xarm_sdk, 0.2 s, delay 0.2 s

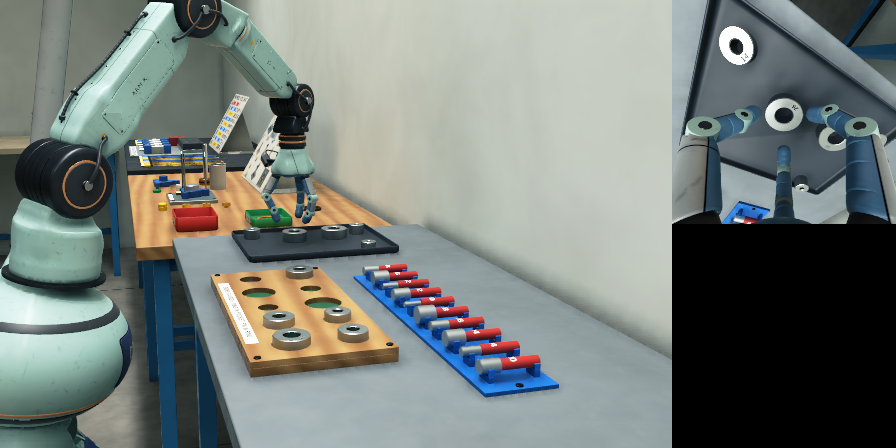R 422 302 50, 0 -1 -100, 100 1 0, 59, tips 0 -38 147, 32 19 146, -32 19 146. Base. Camera 53 -1337 380, 27 94 -20, 96 -27 0
arm.set_servo_cartesian([421.7, 301.7, 49.9, 179.8, 0.4, 90.4])
arm.set_gripper_position(351)
arm.move_thumb(0.0, -37.5, 146.7)
arm.move_index(32.0, 18.7, 146.2)
arm.move_middle(-32.5, 18.7, 146.3)
base.move(0.0, 0.0, 0.0)

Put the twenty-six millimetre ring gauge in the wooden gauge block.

arm.set_servo_cartesian([422.2, 301.1, 46.9, 179.8, 0.2, 90.4])
arm.set_gripper_position(365)
arm.move_thumb(0.0, -39.5, 146.7)
arm.move_index(34.1, 19.7, 146.3)
arm.move_middle(-34.5, 19.7, 146.3)
